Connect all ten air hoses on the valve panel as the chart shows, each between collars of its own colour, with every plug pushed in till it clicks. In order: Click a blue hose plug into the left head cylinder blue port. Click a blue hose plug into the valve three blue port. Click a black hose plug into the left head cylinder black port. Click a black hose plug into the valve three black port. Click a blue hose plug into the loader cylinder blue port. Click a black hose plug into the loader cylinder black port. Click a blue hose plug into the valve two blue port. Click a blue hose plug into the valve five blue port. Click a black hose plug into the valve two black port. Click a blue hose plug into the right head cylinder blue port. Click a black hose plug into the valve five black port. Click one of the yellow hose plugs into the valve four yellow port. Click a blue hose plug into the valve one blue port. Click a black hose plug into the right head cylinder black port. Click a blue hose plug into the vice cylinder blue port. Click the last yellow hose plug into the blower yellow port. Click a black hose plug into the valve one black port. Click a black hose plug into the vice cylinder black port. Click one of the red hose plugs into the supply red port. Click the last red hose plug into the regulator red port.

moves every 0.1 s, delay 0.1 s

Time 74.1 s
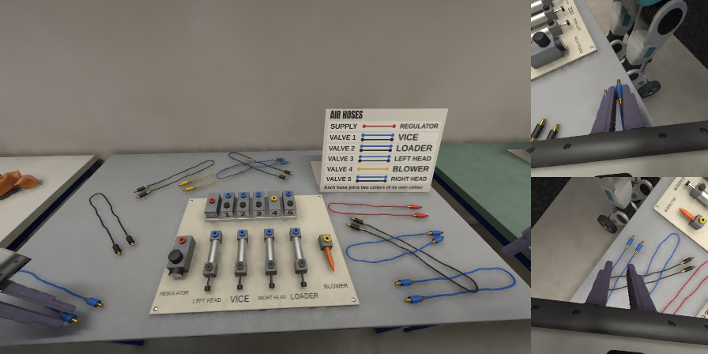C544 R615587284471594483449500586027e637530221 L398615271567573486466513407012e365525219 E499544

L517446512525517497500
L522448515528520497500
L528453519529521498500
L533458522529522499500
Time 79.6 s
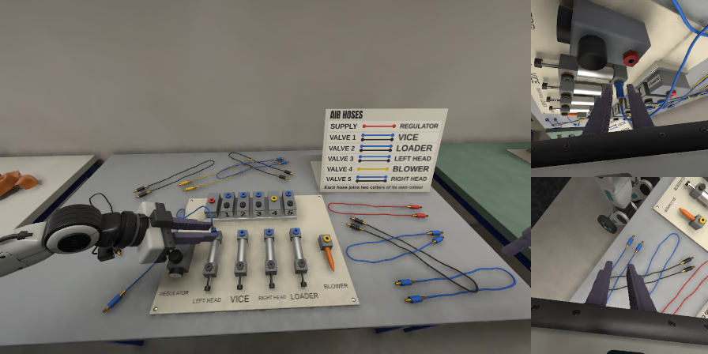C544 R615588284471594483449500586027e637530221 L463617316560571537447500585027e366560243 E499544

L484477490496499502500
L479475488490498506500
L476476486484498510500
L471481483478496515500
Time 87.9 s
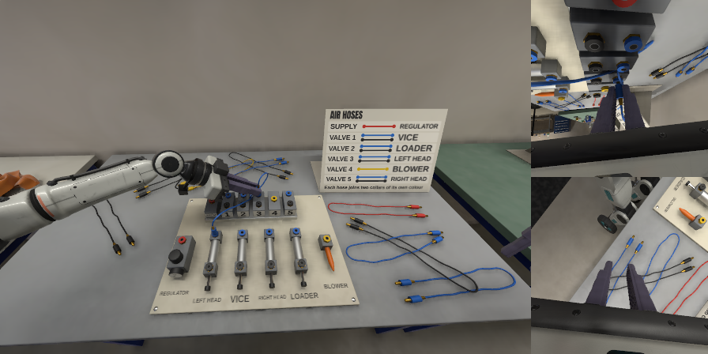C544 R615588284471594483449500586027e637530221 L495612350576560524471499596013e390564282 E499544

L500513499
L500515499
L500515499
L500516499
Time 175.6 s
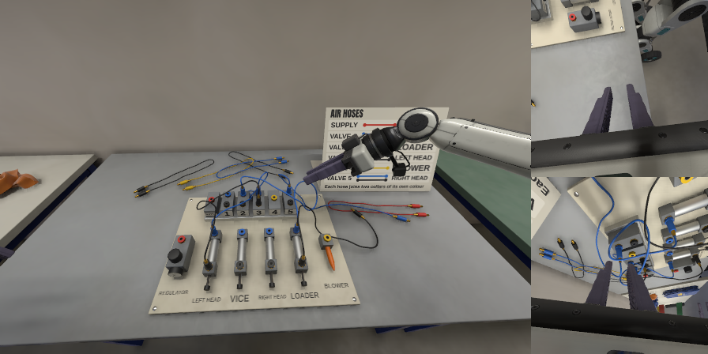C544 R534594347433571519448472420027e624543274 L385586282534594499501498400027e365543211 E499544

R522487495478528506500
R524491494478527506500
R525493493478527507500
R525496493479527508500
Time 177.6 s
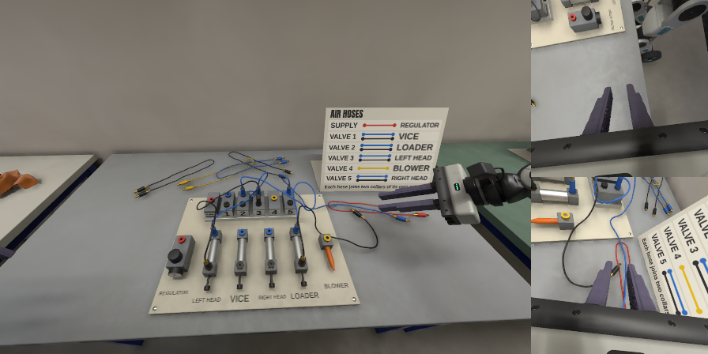C544 R587611333443571540547488587027e638544235 L385586282534594499501498400027e364543211 E499544

R507521499489517508500
R504516499493511505500
R502511499496505502500
hold
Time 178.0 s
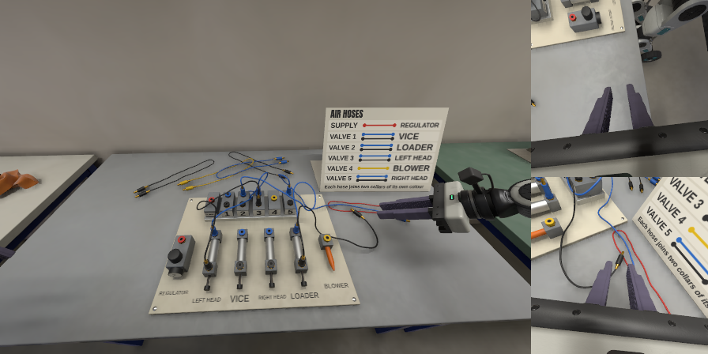C544 R588618333444572541560500580027e638544235 L385586282534594499501498400027e364543211 E499544

hold
R500501501
R496504503501503500500
R491508506501506500500
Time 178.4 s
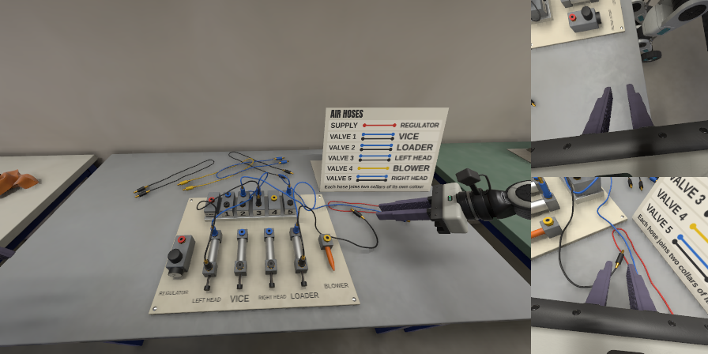C544 R587619334445571543561500579027e638544236 L385586282534594499501498400027e364543211 E499544

R487513510500510500500
R484516514500512500500
R484516513501511500500
R488515509501509501500
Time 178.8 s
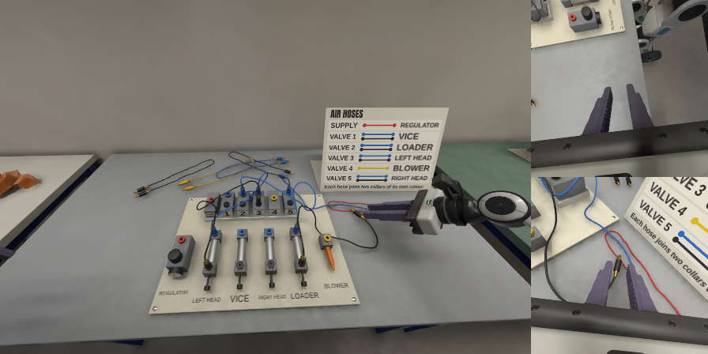C544 R581625339452571551573500568027e638545241 L385586282534594499501498400027e365543211 E499544

R493513506501505501500
R496512503e499500510
R499509502e499498507
R500505501
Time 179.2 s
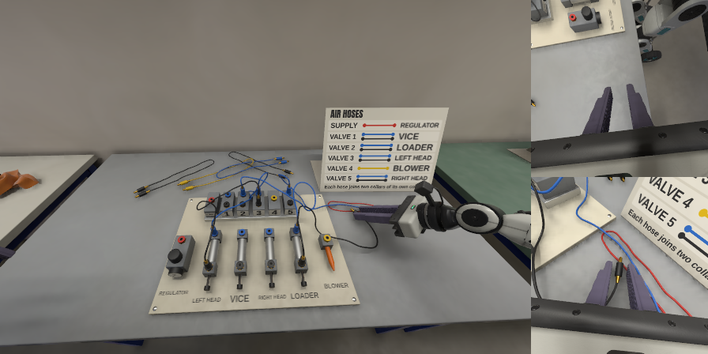C544 R579630341454570554576499565026e637546245 L385586282534594499501498400027e365543211 E499544

R500504500
hold
hold
R500504499499500500474
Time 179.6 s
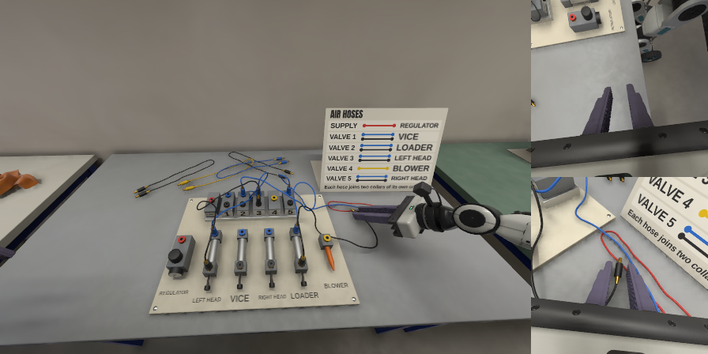C544 R579630341454570555576499565026e637546245 L385586282534594499501498400027e365543211 E499544

hold
hold
hold
hold
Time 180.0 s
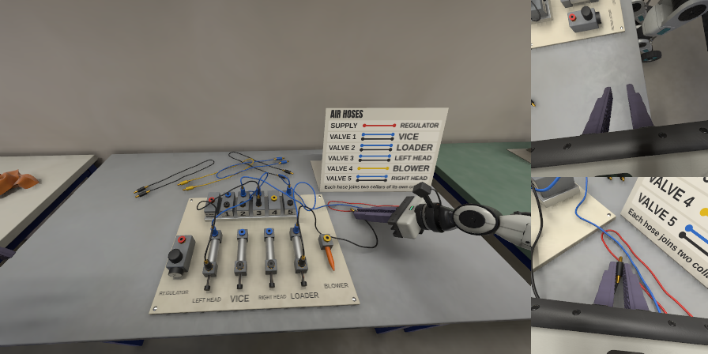C544 R579631341454570554576500565013e637546245 L385586282534594499501498400027e365543211 E499544

hold
hold
hold
R500495500
R500487500501500499500
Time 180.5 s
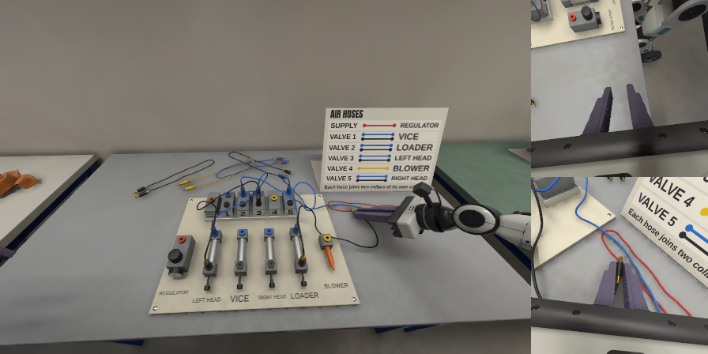C544 R578630341454570554576500565013e637546245 L385586282534594499501498400027e364543211 E499544

R498476501503497498500
R495468500505493495500
R490462499508488490500
R484459499511483486500
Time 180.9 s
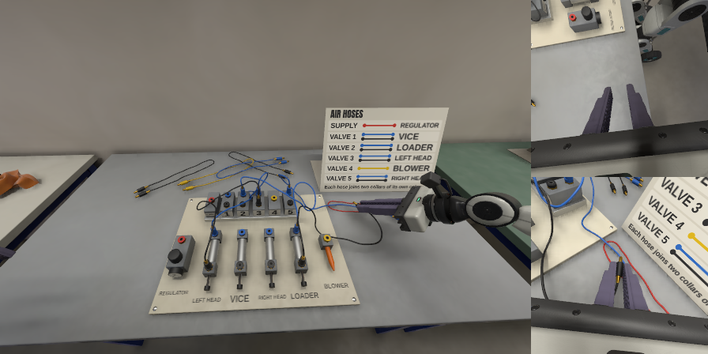C544 R576617341454570555568487572013e638544240 L385586282534594499501498400027e364543211 E499544

R478460500514480483500
R472463500516477481500
R467467499516476480500
R464470499515476480500
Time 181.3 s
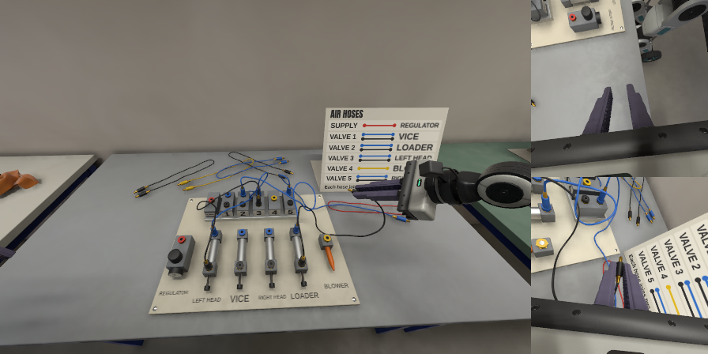C544 R562598340456570556527450583013e637542242 L385586282534594499501498400027e364543211 E499544

R461474499515476480500
R458479499516476480500e491488530
R456482499516475480500e488486535
R455485499515476480500e483484539
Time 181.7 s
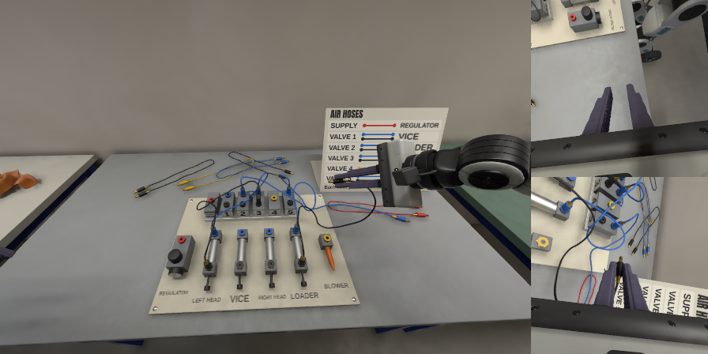C544 R546590340457570557483432572013e634538256 L385587282534594499501498400027e364543211 E499544

R454489499515476480500e479483541
R453491499515476479500e476485542
R452495499515476479500e469484544
R452499499515476480500
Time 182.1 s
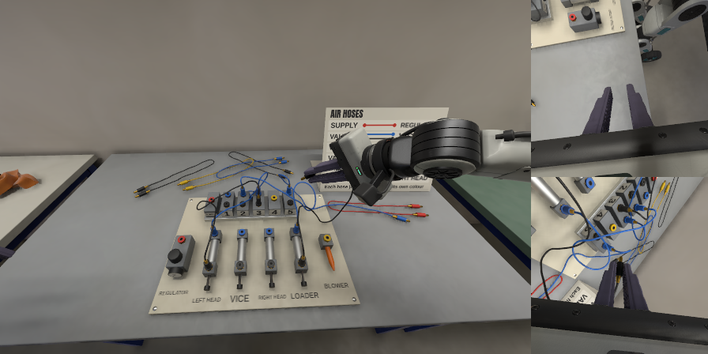C544 R525586340459571558439432540013e622530275 L385586282534594499501498400027e364543211 E499544

R453501499515476480500
R454503499515476479500
R456507499514476479500e454482531
R457510499514476479500
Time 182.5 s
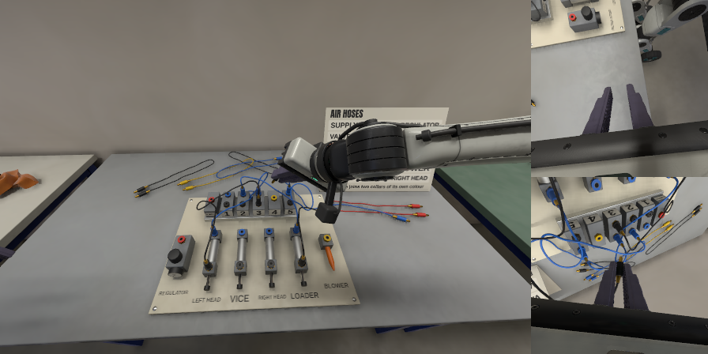C544 R504587339461571558412453498013e603523291 L385586282534594499501498400027e364543211 E499544

R460514499514476479500
R463518499514476479500
R470522499512478482500e459496514
R477525499510482485500
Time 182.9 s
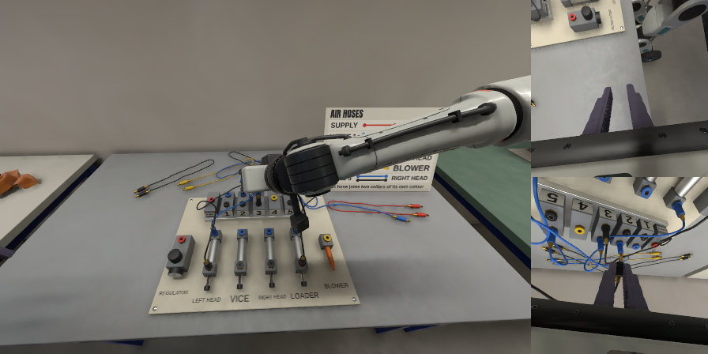C544 R488596339462571559410487459013e583520300 L385586282534594499501498400027e365543211 E499544

R486526500507488489500
R493525500504493494500
R498519500502497498500
R500512499
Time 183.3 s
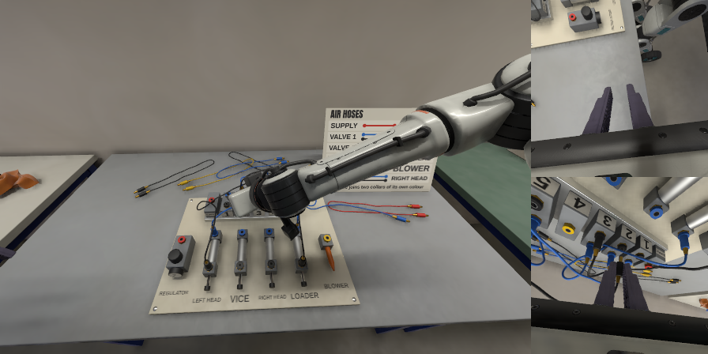C544 R483606339462571560415500447013e576525303 L385586282534594499501498400027e365543211 E499544

R500506499
R500502500
hold
hold
hold
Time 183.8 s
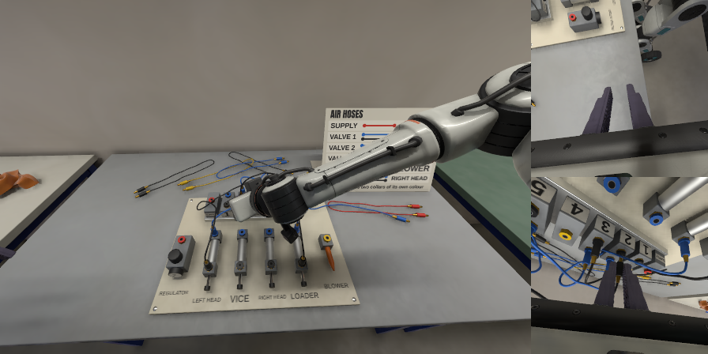C544 R483608339462571560415500447013e576526303 L385586282534594499501498400027e364543211 E499544

R500501501500500499500
R500503501499500499500
R500504500
R500505499e497499500
R500506500e498500500
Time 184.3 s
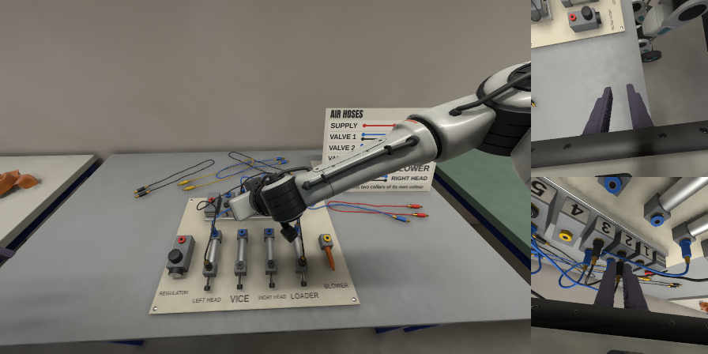C544 R483609339463572559415500447013e575526303 L385586282534594499501498400027e364543211 E499544

R500506500e499504501
R500509500
R501511500
R501513499
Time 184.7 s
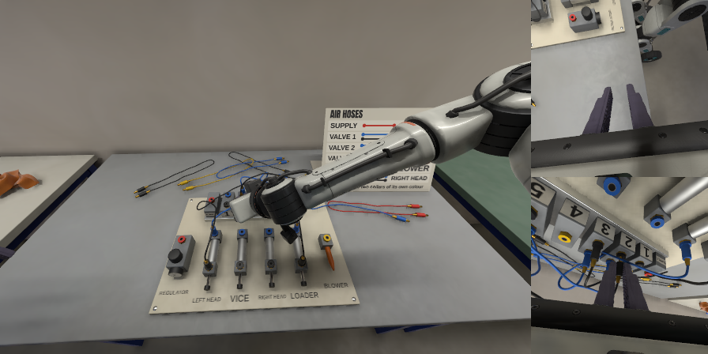C544 R483610340462571560415500447013e574528304 L385586282534594499501499400027e364543211 E499544

R501510499
R501511499
R502513499
R502514499
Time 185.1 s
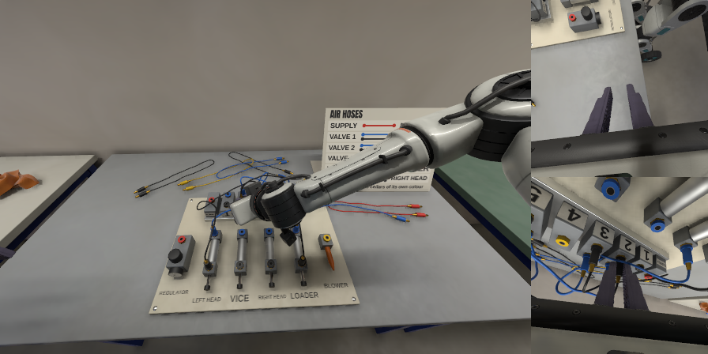C544 R483612340462570560415500447013e574530305 L385586282534594499501499400027e364543211 E499544

R502514499
R502516499
R500501501499500500500
R501501500498500499500
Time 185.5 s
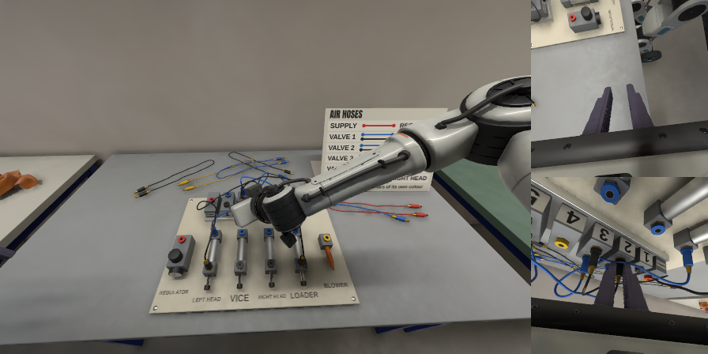C544 R483613340462569561415500447013e575531305 L385586283534594499501499400027e364543211 E499544

hold
hold
hold
hold
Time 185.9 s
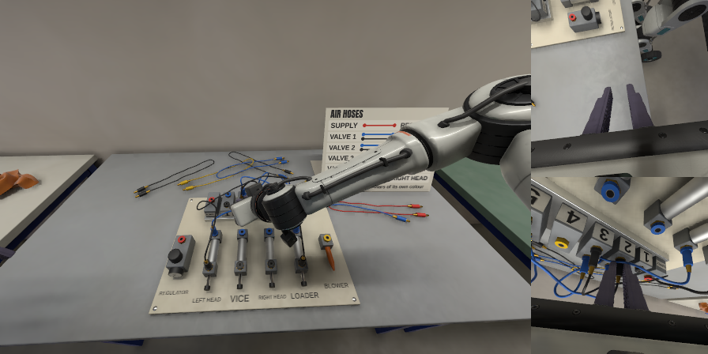C544 R483612339462570560416500446013e575530304 L385586282534594499501498400027e365543211 E499544

R501501499499500499514
R501502499498500499500
hold
R501502499499501499500
hold
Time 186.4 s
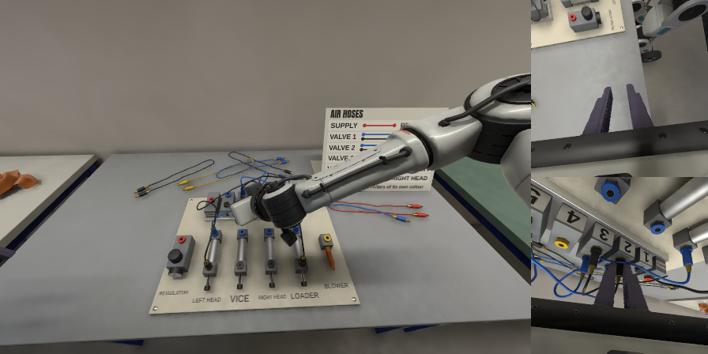C544 R483612339462571560416500446013e575530304 L385586282534594499501498400027e365543211 E499544

R501502499499500499500
hold
hold
R500498499
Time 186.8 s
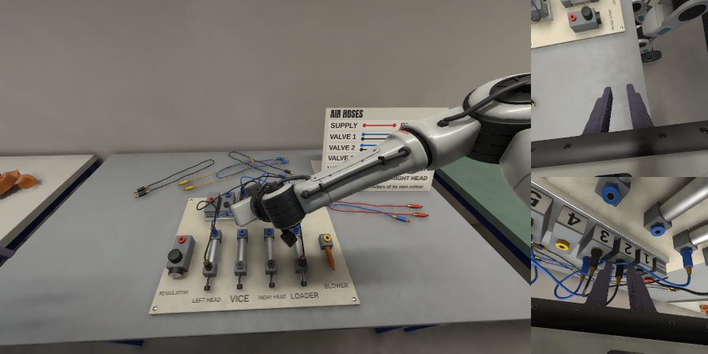C544 R483613339463571559415500447027e575530304 L385586282534594499501498400027e364543211 E499544

R502495497
R504490494
R508481490500500499500e506481495
R513472489499500497500
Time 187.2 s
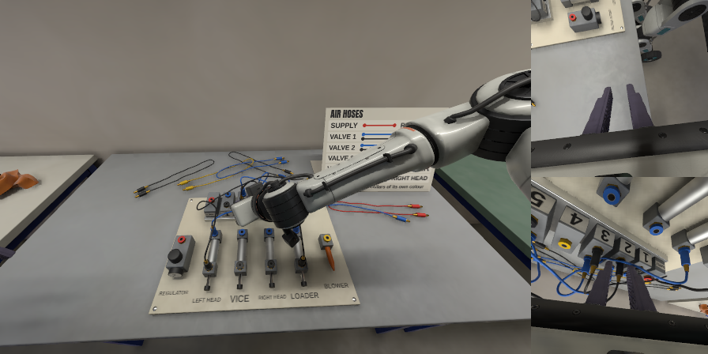C544 R485610337463572559415500447027e577525303 L385586282534594499501498400027e364543211 E499544

R520466491497499492500
R528463494494498487500
R537463499492497483500
R545466502490497480500
